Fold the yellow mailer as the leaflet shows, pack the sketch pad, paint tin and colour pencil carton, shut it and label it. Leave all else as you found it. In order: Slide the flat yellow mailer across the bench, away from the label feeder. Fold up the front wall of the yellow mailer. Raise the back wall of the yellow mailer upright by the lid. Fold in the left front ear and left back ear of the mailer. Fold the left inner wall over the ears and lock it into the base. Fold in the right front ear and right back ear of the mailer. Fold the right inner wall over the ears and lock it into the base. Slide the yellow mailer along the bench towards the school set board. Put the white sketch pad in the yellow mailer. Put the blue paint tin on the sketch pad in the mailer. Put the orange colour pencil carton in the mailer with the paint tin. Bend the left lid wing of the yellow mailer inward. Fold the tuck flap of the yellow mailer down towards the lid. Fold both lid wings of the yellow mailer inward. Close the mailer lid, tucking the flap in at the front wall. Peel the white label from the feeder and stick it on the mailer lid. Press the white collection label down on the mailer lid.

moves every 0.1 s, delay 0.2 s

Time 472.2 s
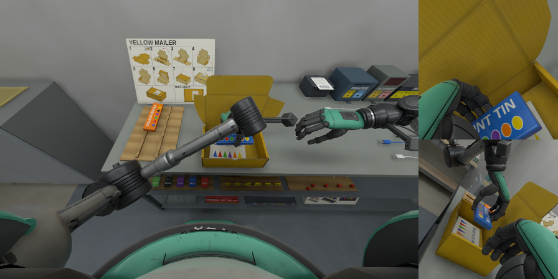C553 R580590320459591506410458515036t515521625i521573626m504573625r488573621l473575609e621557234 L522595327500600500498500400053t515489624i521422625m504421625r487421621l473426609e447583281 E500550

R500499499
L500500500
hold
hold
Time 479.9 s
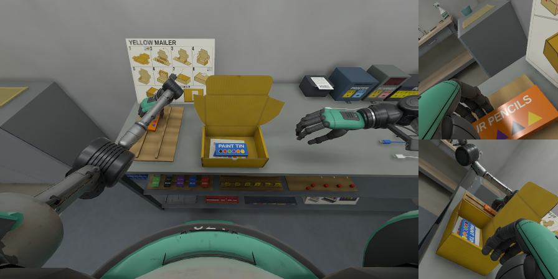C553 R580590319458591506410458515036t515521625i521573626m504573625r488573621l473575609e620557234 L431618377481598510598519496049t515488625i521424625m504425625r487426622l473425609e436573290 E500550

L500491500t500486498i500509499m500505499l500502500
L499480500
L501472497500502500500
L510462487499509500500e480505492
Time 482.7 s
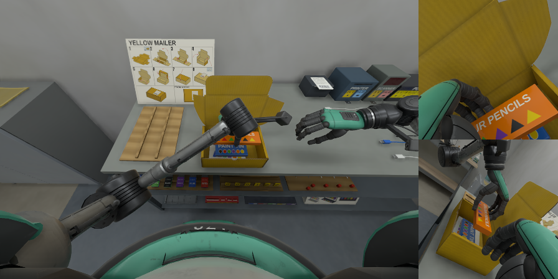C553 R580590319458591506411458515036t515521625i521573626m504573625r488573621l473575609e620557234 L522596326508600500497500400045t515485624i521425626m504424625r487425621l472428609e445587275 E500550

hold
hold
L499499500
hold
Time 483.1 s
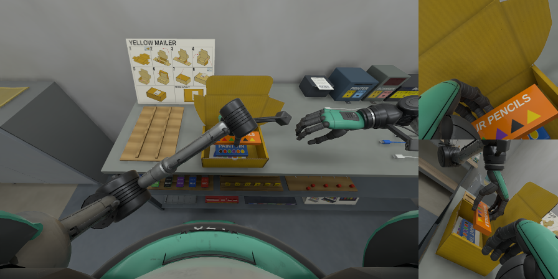C553 R580590320458591506410458515036t515521625i521573626m504573625r488573621l473575609e620557234 L522596326509600500497500400045t515485624i521425626m504424625r487425621l472428609e445588275 E500550

hold
hold
L500500500
hold
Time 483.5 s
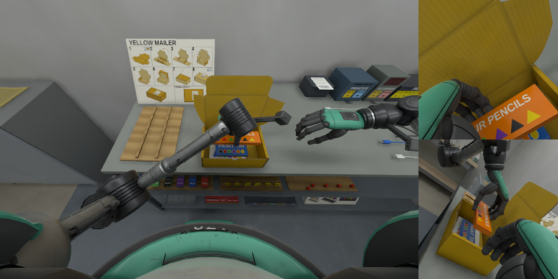C553 R580590320458591506410458515036t515521625i521573626m504573625r488573621l473575609e620557234 L522596326509600500497500400045t515485624i521425626m504424625r487425621l472428609e445588275 E500550

L500508500
L500523500500501500500
L500537500
L500541500
L500535500
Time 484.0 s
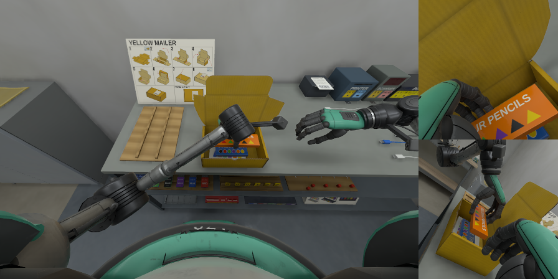C553 R580590320458591506411458515036t515521625i521573626m504573625r488573621l473575609e620557234 L522602327509600500497500400045t515485624i521425626m504424625r487425621l472428609e444589274 E500550

L499523500
L500512500
hold
hold
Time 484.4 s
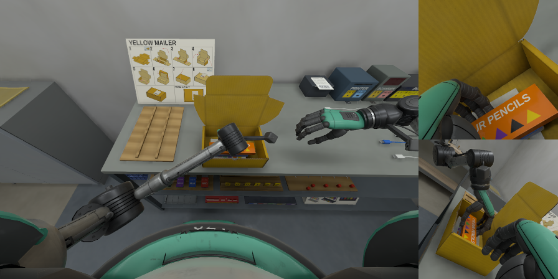C553 R580590320458591506410458515036t515521625i521573626m504573625r488573621l473575609e620557234 L522614327509600500497500400045t515485624i521425626m504424625r487425621l472428609e441592269 E500550

hold
Lt500490499i499506499m500503500r501501500
Lt500496500i500502500m500501500r500501500
Lt500501500i500499500m500499500r500499500l500499500
Lt500501500i500499500m500498500r500499500l500498500
Lt500501500i500498500m500497500r500498500l500497500
Lt500502500i500498500m500497500r500497500l500497500
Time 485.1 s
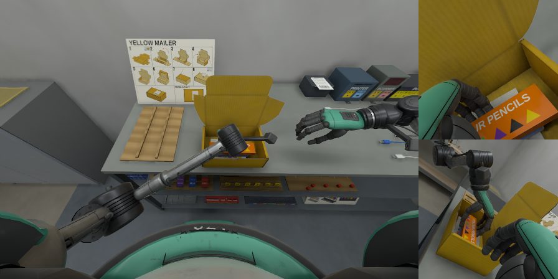C553 R580590320458591506410458515036t515521625i521573626m504573625r488573621l473575609e620557234 L522614327509600500497500400047t515486624i521424626m504424625r487424621l472428609e441592269 E500550

Lt500505500i500493500m500493501r500493500l500493500
Lt500510500i500488500m500485501r500488500l500487500
Lt500508500m500483501l501488500
Lt500504500m500484501
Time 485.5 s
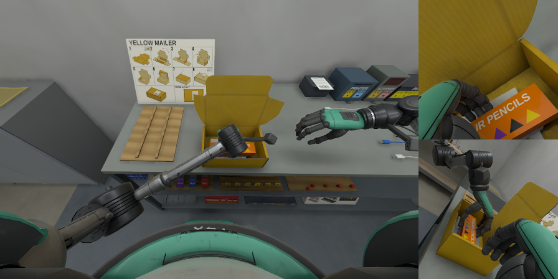C553 R580590320458591506410458515036t515521625i521573626m504573625r488573621l473575609e620557234 L522614327509600500497501400055t515490624i521418626m504422624r487418622l472421609e441592269 E500550

Lm500489501l500498500
Ll499498499
L499502500m499495501
Lm499497501
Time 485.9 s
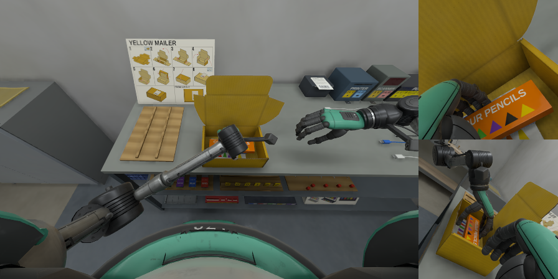C553 R580590320458591506410458515036t515521625i521573626m504573625r488573621l473575609e620557234 L522614327509600501497501400072t515496624i521411626m504407625r487410621l473411609e441592269 E500550

L499498500m499498501e498498504
L496478498m499499501
L491457497m500501500
L481448496500503501500m500505500
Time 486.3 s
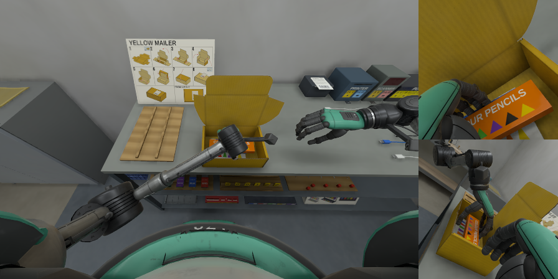C553 R580590320458591506411458515036t515521625i521573626m504573625r488573621l473575609e620557234 L521614326509600500497501400073t515496624i521411626m504404626r487410621l473412610e441592269 E500550

L471457496501507501500m501505500e478489513
L462472498501515502500m500504500e460489508
L457484500502522503500e449490500
L455492502502528503500
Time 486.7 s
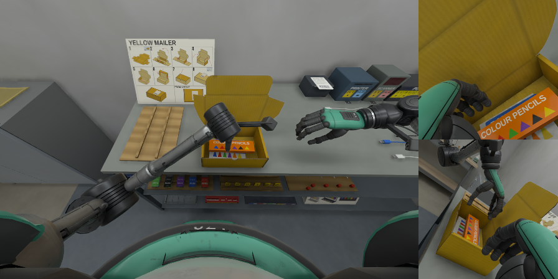C553 R580590320458591506411458515036t515521625i521573626m504573625r488573621l473575609e620557234 L513595325508600501490502400071t515496624i521411626m504409626r487410621l473412610e437589274 E500550

L455495502503531503500
L456497502503532503500
L459498501503530504500
L473498501502519502500
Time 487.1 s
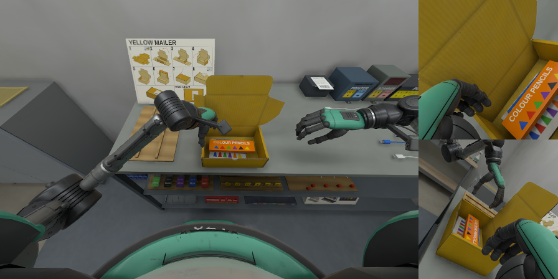C554 R580590319458591506411458515036t515521625i521573626m504573625r488573621l473575609e620557234 L495592326505600502453504412071t515496624i521411626m504410626r487410621l473412610e416584271 E500550

hold
L500500500499501500500
L501500500
hold
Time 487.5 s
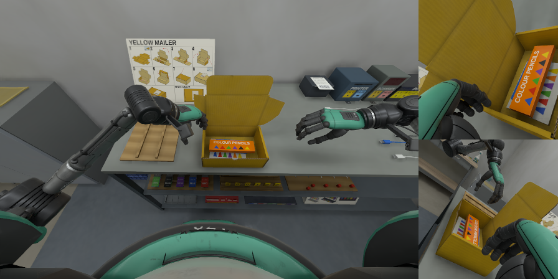C553 R580590319458591506410458515036t515521625i521573626m504573625r488573621l473575609e621557234 L486592327503600504434505425071t515496624i521411626m504410626r487410621l473412610e402579267 E500550

B498499500
B492494500
B483487499
B474480498
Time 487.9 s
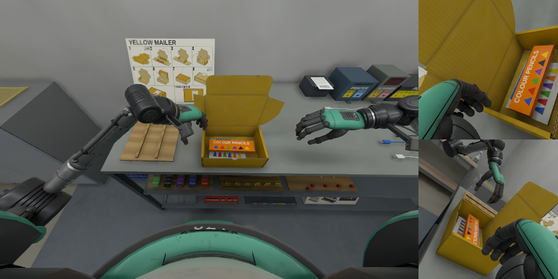C554 R580590319459591506410458515036t515521625i521573626m504573625r488573621l473575609e620557234 L486592326503600503434504425071t515496624i521411626m504410626r487410621l473412610e402579267 E500550

B468475498
B464472498
B463471498
B464472498
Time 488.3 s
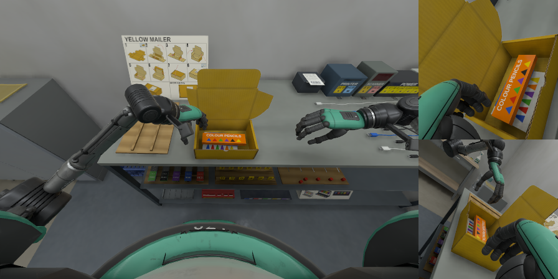C554 R580590319459591506410458515036t515521625i521573626m504573625r488573621l473575609e619557236 L486592327503600503434504425071t515496624i521411626m504410626r487410621l473412610e401579269 E500550

B469476499
B475481499
B483487499
B491493499
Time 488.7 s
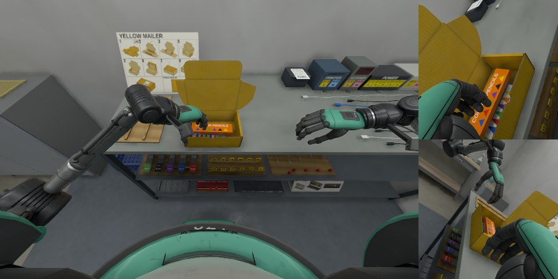C553 R580590320458591507411458515036t515521625i521573626m504573625r488573621l473575609e619557236 L486592327502600503434504425071t515496624i521411626m504410626r487410621l473412610e401579269 E500550

hold
hold
hold
hold
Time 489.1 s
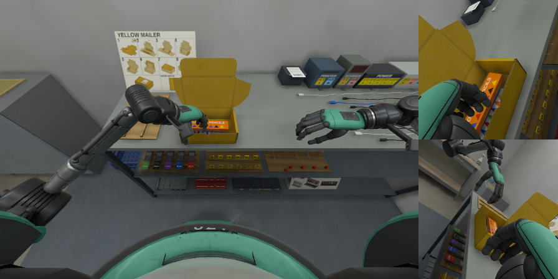C553 R580590320458591507411458515036t515521625i521573626m504573625r488573621l473575609e620557234 L486592327502600503434504425071t515496624i521411626m504410626r487410621l473412610e402579267 E500550

hold
hold
hold
hold
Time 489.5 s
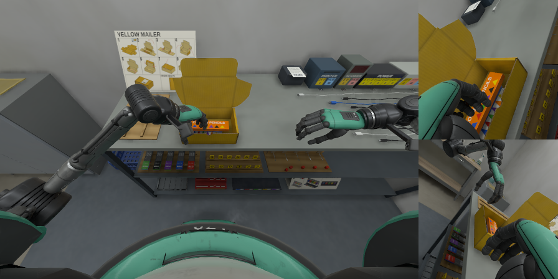C553 R580590320458591506411458515036t515521625i521573626m504573625r488573621l473575609e620557234 L486592327502600503434504425071t515496624i521411626m504410626r487410621l473412610e402579267 E500550

hold
Re495512500
Re488524501
Re483532503
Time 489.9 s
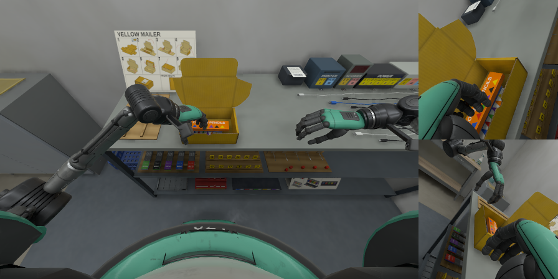C554 R580590319459591506410458515036t515521625i521573626m504573625r488573621l473575609e620557234 L486592327503600503434504425071t515496624i521411626m504410626r487410621l473412610e402579267 E500550

Re482531505
Re480531507
Re481525507
hold
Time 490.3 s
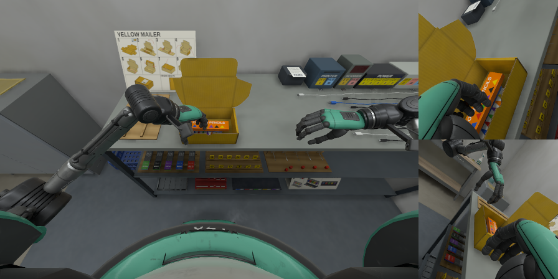C554 R580590319458591507411458515036t515521625i521573626m504573625r488573621l473575609e615567235 L486592326502600503434504425071t515496624i521411626m504410626r487410621l473412610e402579267 E500550

hold
hold
hold
R497496517495510505500t500498500i500502500m500501501r500502500l500502500 L490494512498496495500t500499500m500502500r500502500l500499500
R494492534489520511500t500493500i500507500m500507501r500507500l500508500 L480488524495492491500t500493500i500506500m500507500r500508500l500504500
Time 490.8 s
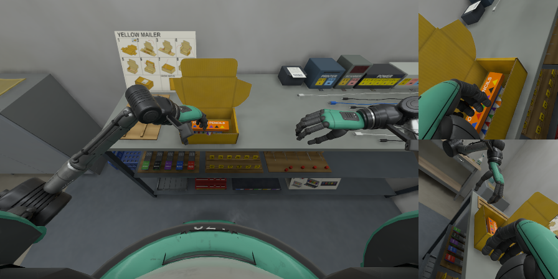C553 R580590320458591507410458515036t515521625i521573626m504573625r488573621l473575609e610574237 L486592327503600503434504425071t515496624i521411626m504410626r487410621l473412610e402579267 E500550

R492489543486526514500t500490500i500510500m500510500r500510500 L474485531493489489500t500488500i500510500m500512500r500512500l499509500
R492490543486526514500l500506500 L474485531493489488500t500489500i500510500m500512500r500512500l499509499
R494490542487527513500l500504500 L475485530494489488500t500491500i500510500m500506500r500505500l500502499
R495491541487527513500 L475485529494489489500t500497500i500505500m500504500r500503500l500502500
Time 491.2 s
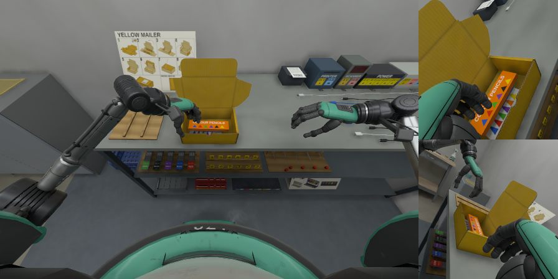C553 R578588330449586506422451539049t515515625i521579626m504579626r488580621l473582610e608576241 L480588334512599498442505419058t515490625i521416626m504417626r487418621l473417610e400578267 E500550

R495492540487527513500 L475485529494489489500t500497500i500503500
R495493539487527514500 L474485529494489488500i500503499m500503499l500502500
R496493539487527514500 L474485530494489488500t500499500i500501500m500501500
R496494538487527513500 L475485530494489489500
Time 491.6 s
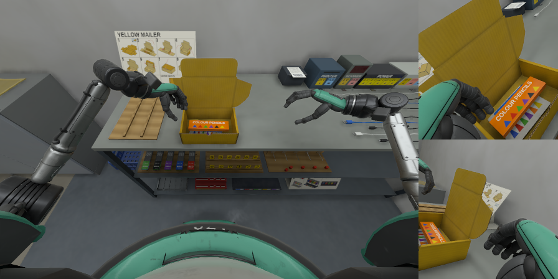C553 R575584347437577511451450572057t515511625i521583626m504583625r488583621l473586610e605578246 L471582346529595492456506411042t515482625i521425626m504425626r487424622l473422609e400576268 E500550

R496494536487527513500 L475486529494489489500m500499500
R496495535487527514500 L476486529494489489500
R496495534487527514500 L480486530494491488500
R494495533488526513500 L486487532495493487500
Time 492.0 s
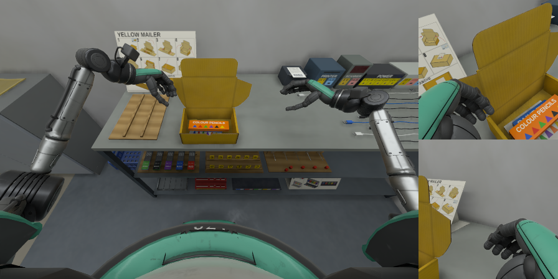C553 R574581362430568522490460591057t515511625i521583626m504583625r488583621l473586610e603579249 L461576358545588489470503405040t515481625i521426626m504426626r487425622l473423609e401574272 E500550

R489492531489523510500 L495489534496497486500
R483487528492518506500 L503490536497500485500
R470477526497508497500 L508490537497502484500
R458469523501497490500 L510491537497503484500
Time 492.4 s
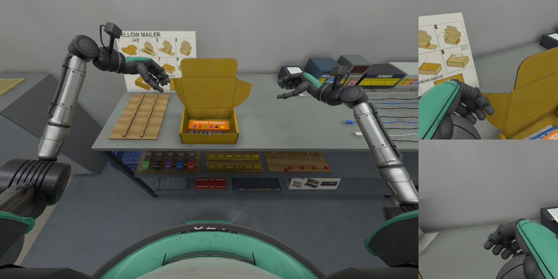C553 R571579376428560535528478594057t515511625i521583626m504583625r488583621l473586610e602577254 L456571371562578487480500402041t515481625i521426626m504425625r487425622l473423609e405571279 E500550

R451463521503491485500 L510494531497503486500
R449463520504489483500 L510499522498502490500
R448463519505489483500 L509505509499502494500
R447464518505489484500 L508510500
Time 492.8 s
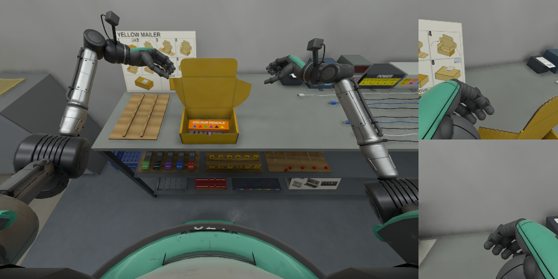C553 R557568386435567536527477593057t515511625i521583626m504583625r488583621l473586610e597574268 L461567384576562480475499403041t515481625i521426626m504425625r487425622l473423609e416564290 E500550

R445469515503490486500 L507513494500502500500
R443475511501492488500 L507513492500502500500
R440486505498495493500 L508513492500502500500
R438495501496498498500 L508514492500502500500
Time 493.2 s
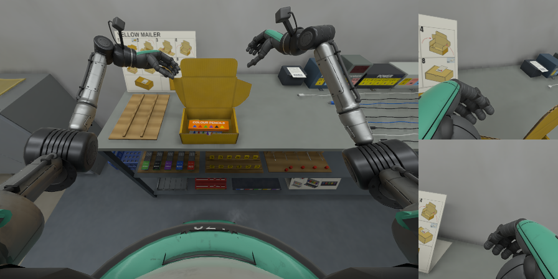C553 R536555393447579531507468594057t515511625i521583626m504583625r488583621l473586610e587564285 L464570386579557477473500404041t515481625i521426626m504425625r487425622l473423609e419564292 E500550

R436501499495500500500 L508513492501503500500
R436501498495500500500 L508513492
R436501498494500500500 L505508495500501500500
R440501497494500500500e463486512
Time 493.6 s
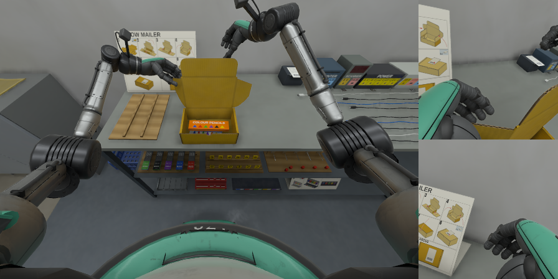C553 R512552395450583524500472596057t515511625i521583626m504583625r488583621l473586610e573559294 L468576382578557475470500405041t515481625i521426626m504425625r487425622l473423609e419567290 E500550

R461500498
R485499499
hold
hold
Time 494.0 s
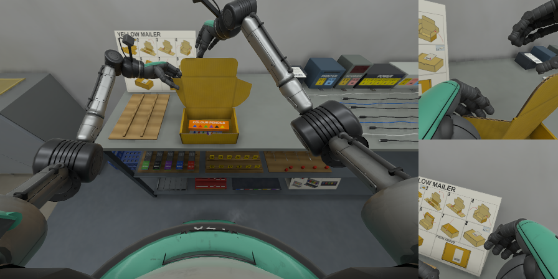C554 R489553394451585518500479598057t515511625i521583626m504583625r488583621l473586610e559554299 L469578381578557474469500405041t515481625i521426626m504425625r487425622l473423609e420569289 E500550

hold
hold
hold
R499500500
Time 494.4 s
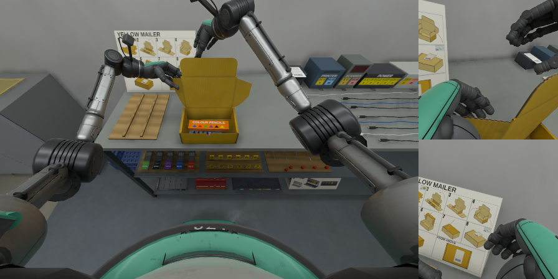C554 R489552394450585518500479598057t515511625i521583626m504583625r488583621l473586610e558554300 L469578381578557474469500405041t515481625i521426626m504425625r487425622l473423609e420569289 E500550

L500499499
hold
hold
hold
Lt500495500i500506500m500505500r500505500l500505500
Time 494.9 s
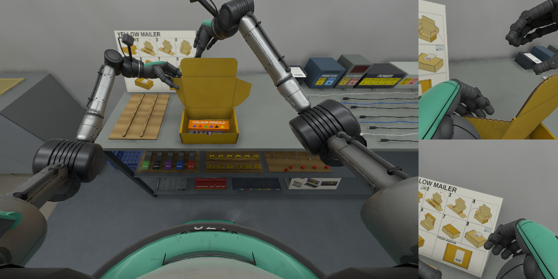C554 R488552394450585518500479598057t515511625i521583626m504583625r488583621l473586610e558554300 L469578381578557474469500405041t515481625i521426626m504425625r487425622l473423609e420569289 E500550

hold
Lt500495500i500507500m500505500r500505500l500505500
Lt500495500i500507500m500505500r500505500l500505500
Lt500495500i500507500m500505500r500505500l500505500
Lt500495500i500507500m500505500r500505500l500505500
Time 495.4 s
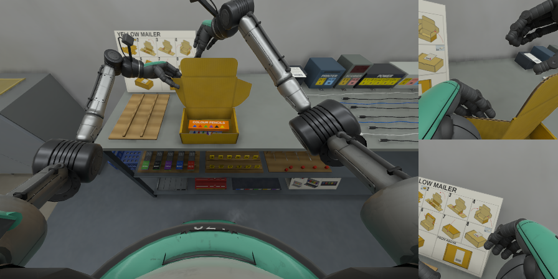C554 R488552394450585518500479598057t515511625i521583626m504583625r488583621l473586610e558554300 L469578381578557474469500405029t515476625i521433626m504431625r487430622l473428609e420569289 E500550

Lt500495500i500507500m500505500r500505500l500505500
Lt500495500i500507500m500505500r500505500l500505500
Lt500495500i500507500m500505500r500505500l500505500
Lt500495500i500507499m500506500r500505500l500505500
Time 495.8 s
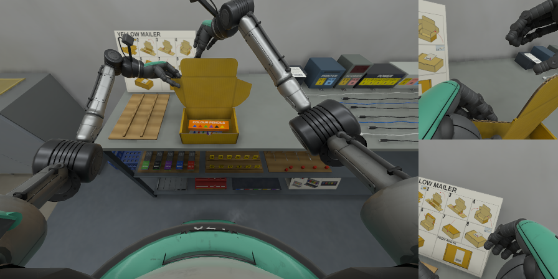C554 R488552394450585518500479598057t515511625i521583626m504583625r488583621l473586610e558554300 L469578381578557474469500405015t515470625i521442626m504437626r487437622l473435609e420569289 E500550

Lt500499500m500506500r500505500l500501500
Lm500506499r500505500l500499500
Lm500506500r500505500
Lt500492498i500502499m500501499r500509500l500501500
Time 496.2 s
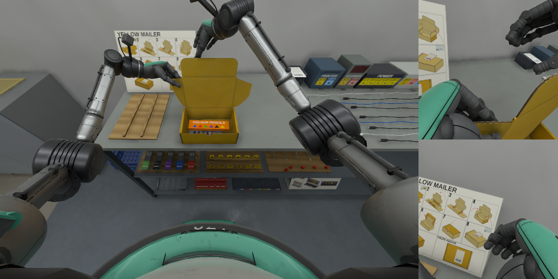C554 R488552394450585518500479598057t515511625i521583626m504583625r488583621l473586610e558554300 L469578381578557474469500405005t515467625i521449625m504445626r487443622l472438609e420569289 E500550

Lt501484495i499507497m500501498r501503499
Lt503476491i499510495m501502497r501505498
Lt503477491i499510495m501503498r501506497l500502500
Li499511495r501505498
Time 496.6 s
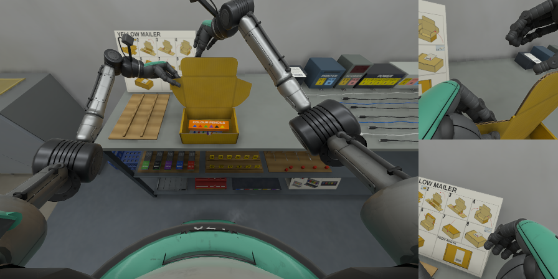C554 R488552394450585518500479598057t515511625i521583626m504583625r488583621l473586610e558554300 L469578381578557474469500405000t515464624i521451625m504448624r487447622l472439609e420569289 E500550

Lt503480492i499512495
L500500499500499500500l500502500
L500500498
L499500497500498500500
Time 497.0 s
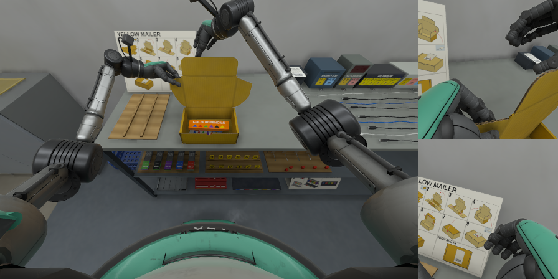C554 R488552394450585518500479598057t515511625i521583626m504583625r488583621l473586610e558554299 L469578381578557474469500405000t515463624i520450625m505448623r487448622l472441609e420569289 E500550

L499500497500498500500t502480492l501502500
L499500497500498500500
L499500498500498500500
L499500498500498500500
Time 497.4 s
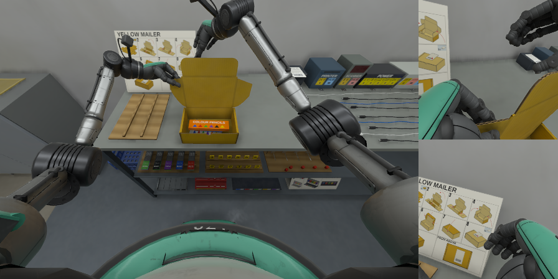C554 R488552394450585518500479598057t515511625i521583626m504583625r488583621l473586610e558554300 L468578380578557476471500404000t515463624i521451625m505448623r488448622l473443609e419571287 E500550

L499500498500498500500l500501499
L499500497500498500500
L499501497500494500500
L498501496499487500500
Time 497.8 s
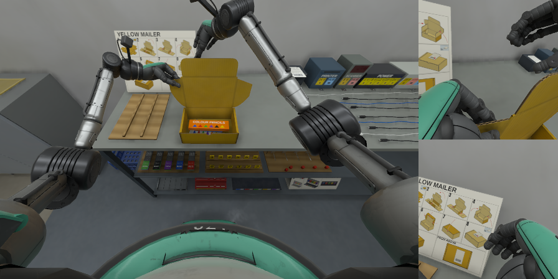C554 R488552394450585518500479598057t515511625i521583626m504583625r488583621l473586610e558554300 L468578380579557479474500404000t515463624i521451625m505448623r488448622l473444609e418572286 E500550

L499501494499482500500
L499501493500480500500
L500501493500480500500
L500501494500480499500
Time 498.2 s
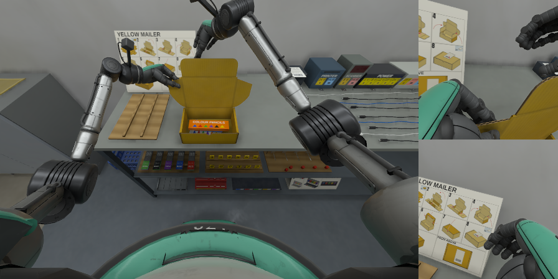C554 R488552394450585518500479598057t515511625i521583626m504583625r488583621l473586610e558554300 L468578379581558493492500400000t515463624i521451625m505448623r488448622l473445608e415577280 E500550

L501501494499480499500
L501501494499480499500
L502500494500481500500
L503500494500481500500
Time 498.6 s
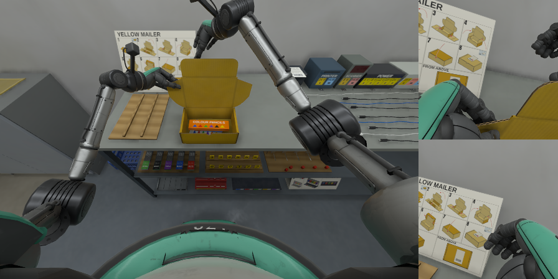C553 R488552394450585518500479598057t515511625i521583626m504583625r488583621l473586610e558554300 L467578377580557516520500402000t515463624i521451625m505448623r488448622l473445608e414584271 E500550

L503500495500480500500i499513494r500503499l500499500
L503500495500480499500
L504500495500480499500
L504500495499480499500
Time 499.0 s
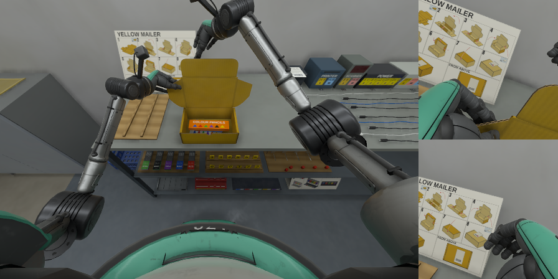C554 R488552394450585518500479598057t515511625i521583626m504583625r488583621l473586610e558554300 L467578376573557538546501411000t515463624i521451625m505448623r487448622l473444608e418589265 E500550

L503500496499484500500
L502500498500491500500
hold
hold
